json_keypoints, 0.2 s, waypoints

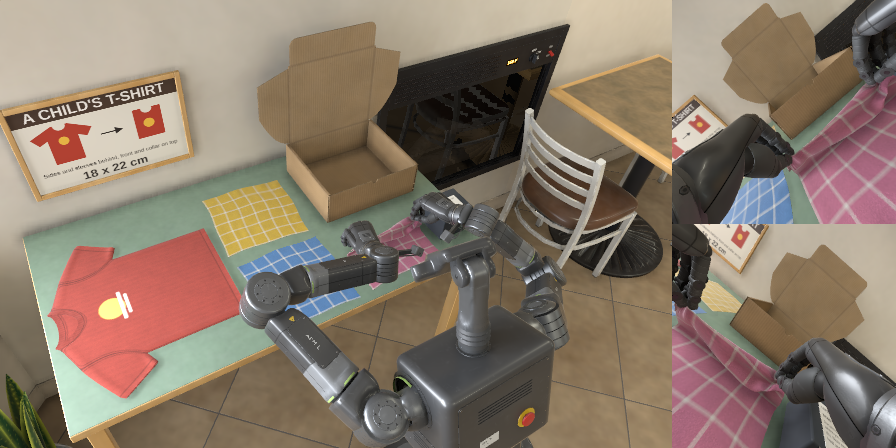R 569 -228 79, 46 9 -88, 86 17 47, 0, tips 15 49 121, 21 55 125, 5 54 124, -12 50 122, -28 52 109. L 568 -30 80, 46 -11 -88, -86 19 -47, 0, tips 15 -45 124, 22 -53 127, 4 -49 125, -12 -47 122, -28 -49 109. Base. Camera -236 574 1157, 59 -38 -71, -51 -86 4
{"right": {"points": [513.5, -238.8, 185.0, 560.5, -229.5, 74.6, 577.8, -226.0, 84.0], "thumb": [15.3, 49.4, 120.8], "index": [20.9, 55.2, 125.1], "middle": [4.7, 54.1, 124.3], "ring": [-12.1, 49.9, 121.7], "little": [-27.9, 51.9, 109.0]}, "left": {"points": [512.4, -17.5, 185.1, 559.3, -28.2, 74.8, 576.5, -32.0, 84.2], "thumb": [14.7, -44.7, 123.8], "index": [22.3, -53.3, 126.6], "middle": [3.9, -48.7, 125.3], "ring": [-12.2, -47.1, 121.9], "little": [-27.8, -48.6, 109.2]}, "base": [0.0, 0.0, 0.000]}

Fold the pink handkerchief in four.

{"right": {"points": [493.2, -240.4, 175.5, 547.5, -229.5, 68.6, 564.1, -226.2, 79.3], "thumb": [19.2, 70.7, 108.7], "index": [19.9, 39.9, 118.0], "middle": [4.1, 47.2, 120.9], "ring": [-12.1, 49.8, 121.7], "little": [-27.8, 51.9, 109.0]}, "left": {"points": [495.7, -18.3, 180.3, 543.2, -29.0, 70.2, 561.1, -33.0, 80.3], "thumb": [19.1, -75.4, 106.2], "index": [19.0, -30.2, 115.8], "middle": [4.9, -40.2, 120.2], "ring": [-12.2, -47.8, 121.9], "little": [-27.7, -49.4, 109.2]}, "base": [0.1, 0.0, 0.000]}
